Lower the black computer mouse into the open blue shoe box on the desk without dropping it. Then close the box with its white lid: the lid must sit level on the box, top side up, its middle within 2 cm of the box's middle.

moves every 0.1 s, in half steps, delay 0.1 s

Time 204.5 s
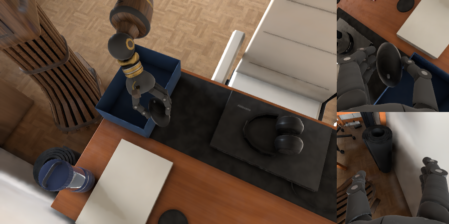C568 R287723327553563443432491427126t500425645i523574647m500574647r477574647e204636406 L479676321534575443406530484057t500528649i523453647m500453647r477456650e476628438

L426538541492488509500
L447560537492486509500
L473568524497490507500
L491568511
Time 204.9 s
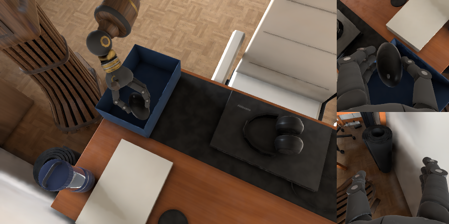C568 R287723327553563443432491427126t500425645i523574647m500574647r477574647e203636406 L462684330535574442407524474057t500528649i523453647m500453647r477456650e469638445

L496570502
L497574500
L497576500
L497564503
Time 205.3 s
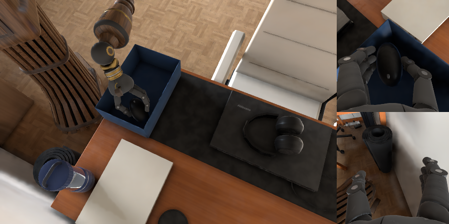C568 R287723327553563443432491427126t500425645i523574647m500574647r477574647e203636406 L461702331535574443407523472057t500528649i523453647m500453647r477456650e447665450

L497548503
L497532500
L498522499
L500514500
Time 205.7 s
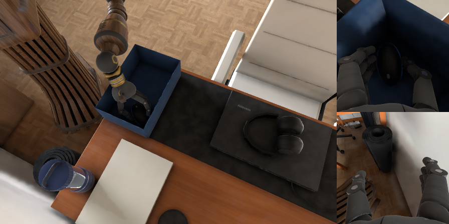C568 R287723327553563443432491427126t500425645i523574647m500574647r477574647e203636406 L460712331535574443407523472057t500528649i523453647m500453647r477456650e440670450

L499508502
L499504502
hold
hold
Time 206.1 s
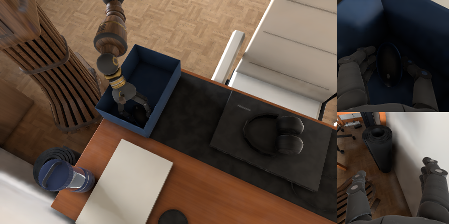C568 R287723327553563443432491427126t500425645i523574647m500574647r477574647e204636406 L460714331535574443407523473057t500528649i523453647m500453647r477455650e437672450

Lt500493499r500512500
Lt500498500r500504500
L500504500t500501500i500499500m500499500r500499500
Lt500502499i500497500m500497500r500498500
Lt500504499i500496500m500496500r500497501
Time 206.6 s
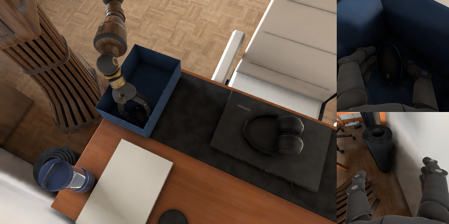C568 R287723327553562443432491427126t500425645i523574647m500574647r477574647e204636406 L460714331535574443407523473058t500529649i523453647m500453647r477453650e437672450

L502502501t500505499i500495500m500495500r500497501
Lt500518497i500489500m500489500r500486500
Lt500529496i500488500m500488500r500479498
Lt500532495i500493500m500493500r500482497
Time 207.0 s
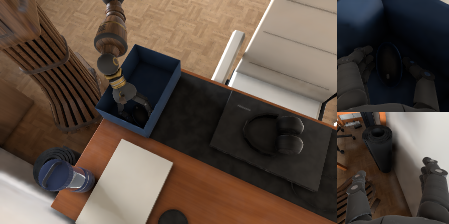C568 R287723327553563443432491427126t500425645i523574647m500574647r477574647e204636406 L460714331535574443407523472073t500535647i523444647m500444647r477444651e437672450

Lt500527495i500499500m500499500r500491497
Lt500520495i500504500m500504500r500499498
Li500506500m500506500r500502498
Li500507500m500507500r500505499
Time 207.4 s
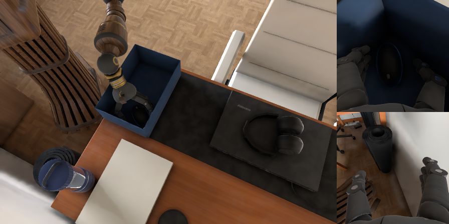C568 R287723327553563443432491427126t500425645i523574647m500574647r477574647e204636406 L460714331535574442406522472099t500558642i523442647m500442647r477432648e438671451

Lt500506499i500507500m500507500r500506499
Lt500503501r500506500
Lt500500502r500506500
Lt500498502r500506500
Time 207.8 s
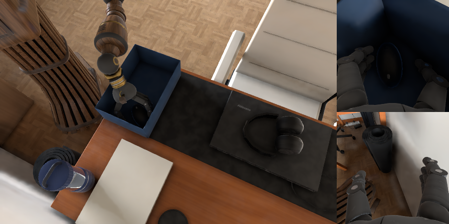C568 R287723327553562443432491427126t500425645i523574647m500574647r477574647e204636406 L460714331534574442406522472094t500561642i523449647m500449647r477439647e438671451

Lt500497502r500507500
Lt500495502r500507500
Lt500494502r500506500
L503504500501498498500t500493501
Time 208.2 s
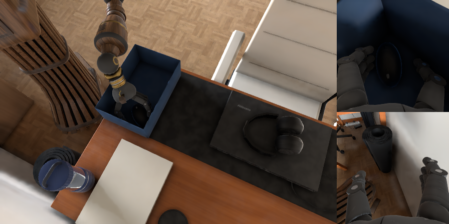C568 R287723327553562443432491427126t500425645i523574647m500574647r477574647e204636406 L460714331534574442406521473091t500558644i523449647m500449647r477447647e438671451

Lt500492501
Lt500491501
Lt500491501
Lt500492501
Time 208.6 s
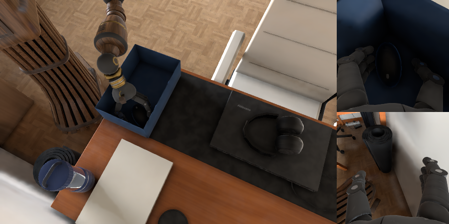C568 R287723327553562443432491427126t500425645i523574647m500574647r477574647e204636406 L460714331534574442406521472086t500553645i523449647m500449647r477450647e438671451

Lt500493500
hold
L503498500
L503490500
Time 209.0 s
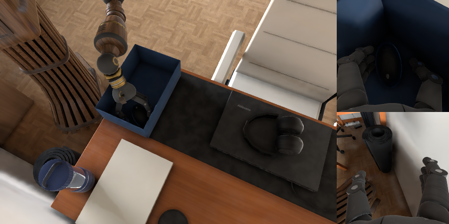C568 R287723327553563443432491427126t500425645i523574647m500574647r477574647e204636406 L460714331534574443406522472080t500547645i523449647m500449647r477450647e438672450

L503474500t500501501
L500458500t500504501
L500442500t500505500
L500428500
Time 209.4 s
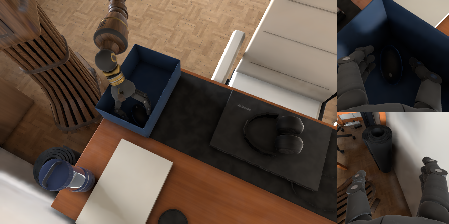C568 R287723327553563443432491427126t500425645i523574647m500574647r477574647e204636406 L460705331535574443407522472082t500549645i523449647m500449647r477450647e446666450

L500420500
L500420500
L500432500
L500446500
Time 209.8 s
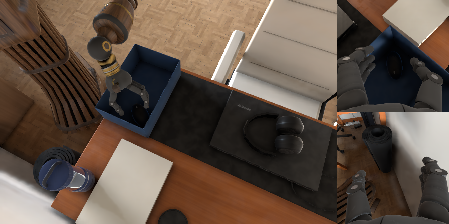C568 R287723327553563443432491427126t500425645i523574647m500574647r477574647e204636406 L460688331535574443407522472084t500551645i523450647m500449647r477450647e464647447

L500466500
L500484500
L500494500
hold
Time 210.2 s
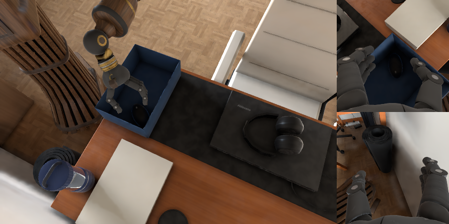C568 R287723327553563443432491427126t500425645i523574647m500574647r477574647e204636406 L460684331535574443407522472084t500551645i523450647m500449647r477450647e470638445

hold
L509492495501506493500t500495500i500504500m500504500r500503500
L522484489501510483500t500489500i500511500m500511500r500511500
L527480486500516472500t500494500i500505500m500505500r500505500
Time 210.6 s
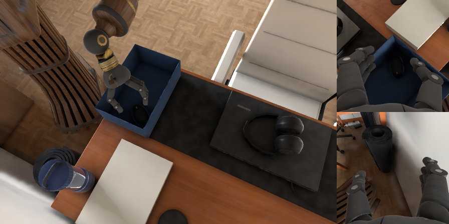C568 R287723327553563443432491427126t500425645i523574647m500574647r477574647e204636406 L463682330537572442407528476076t500548645i523454647m500453647r477453647e471636444

L530480485499522466500i500501500m500501500r500500499
L531480484499526460500t500503500i500503500m500503500r500502500
L529478480500526456500t500501500i500505500m500505500r500505500
L525478479500526456500t500498500r500505500
